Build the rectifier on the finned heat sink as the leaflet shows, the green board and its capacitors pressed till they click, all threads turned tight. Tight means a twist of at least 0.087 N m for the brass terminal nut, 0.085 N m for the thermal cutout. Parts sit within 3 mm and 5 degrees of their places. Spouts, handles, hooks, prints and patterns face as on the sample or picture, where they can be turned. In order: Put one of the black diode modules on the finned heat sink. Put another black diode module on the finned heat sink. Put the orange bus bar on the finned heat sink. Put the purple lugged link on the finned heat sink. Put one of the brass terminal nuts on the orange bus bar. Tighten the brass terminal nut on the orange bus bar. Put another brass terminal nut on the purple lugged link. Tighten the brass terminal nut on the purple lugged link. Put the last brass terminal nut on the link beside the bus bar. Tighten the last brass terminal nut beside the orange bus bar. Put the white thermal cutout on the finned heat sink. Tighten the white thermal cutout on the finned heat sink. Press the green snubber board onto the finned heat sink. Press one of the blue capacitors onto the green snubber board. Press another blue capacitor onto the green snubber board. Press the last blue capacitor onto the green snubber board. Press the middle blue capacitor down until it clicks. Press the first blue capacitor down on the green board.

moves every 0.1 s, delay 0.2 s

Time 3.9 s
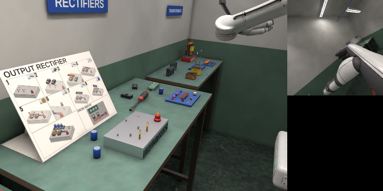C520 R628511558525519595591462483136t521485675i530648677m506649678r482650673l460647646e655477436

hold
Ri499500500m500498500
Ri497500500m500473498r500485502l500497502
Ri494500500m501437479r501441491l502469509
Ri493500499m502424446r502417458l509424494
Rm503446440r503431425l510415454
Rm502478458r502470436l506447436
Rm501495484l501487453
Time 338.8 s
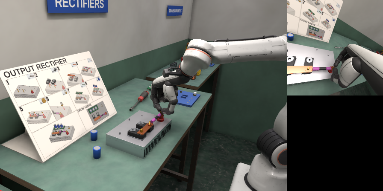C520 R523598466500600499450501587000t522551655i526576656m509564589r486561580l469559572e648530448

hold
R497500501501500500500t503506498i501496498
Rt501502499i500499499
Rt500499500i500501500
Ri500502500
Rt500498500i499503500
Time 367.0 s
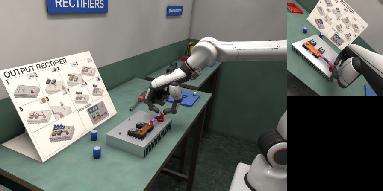C520 R523598465501600500404500529002t524550654i526584657m509562604r486557592l470557581e658532443

R500500500499482501500
R500499500500484501500l501499502
R500499501500485500500
R500499501499488500500
R500500500499492500500
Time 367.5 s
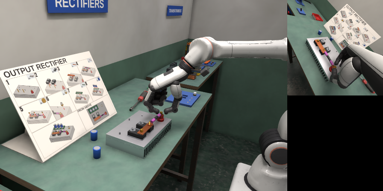C520 R522598465500600501400500495004t525548654i525585657m508562605r486557594l469556583e654531441

Ri501500500
hold
hold
R501500500500499500500t500505500
R501500500500498500500i499500500
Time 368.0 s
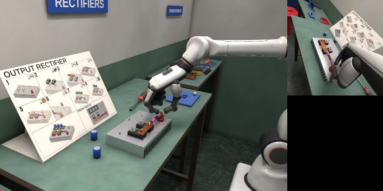C520 R522598466500600500402500482005t525548654i526586657m508562605r486557594l470556584e651531441

R501501500500500500500
R501501500500502500500t500503500
R500500500500504500500
R500500500500507500500t500502500
R501500500500512500500t500498500i500499500
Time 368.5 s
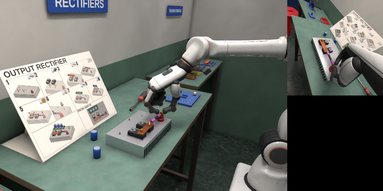C520 R522598466500600500402500483000t525553654i525586657m508562605r486557594l470556584e651531441

R501500500500515500500t500501499i500497499m500500499r499500499l500500499
R501499500500518500500t500502498i500496498m501500496r499500496l500500497
R501498500500520500500t500503498i500496498m501500495r500500496l501500496
R500499500501521501500t501503499i501496499m500500495r500500496l501501496
R500500500501522500500t501503499i501497499m500500495r500500496l501501496
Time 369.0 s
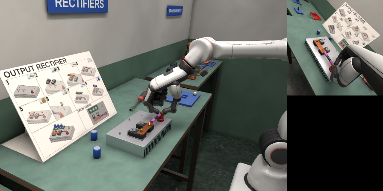C520 R523599465501600499400501506000t524554654i525584656m509562603r486557592l470556583e655532441

R501500500501522500500t501504499i501497499m500500496r500500496l500501497
R501500501500524500500t500505498i500496498m500500496r500501496l500501497
R500500501500526500500t500505498i500495498m500500496r500501496l500501497
R500500501501528500500t500505498m500500496r500501496l500501497
R500500500501529500500m500501496l500501497
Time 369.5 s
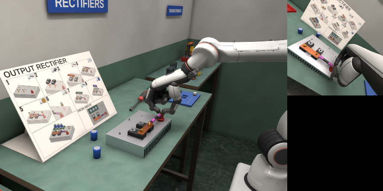C520 R523598465500600499411500546000t525555653i526581655m509562596r486557586l470557577e658532445

R500500500500529499500t500505498i501496498m500501498
R500500501500525499500t500501499i500499499m500500501r500500501l500500501
R500500501500518499500t500499500i500501500m500499503
R500500501500503499500t500499500i500502500
R501500500500490499500t500498500m500500501
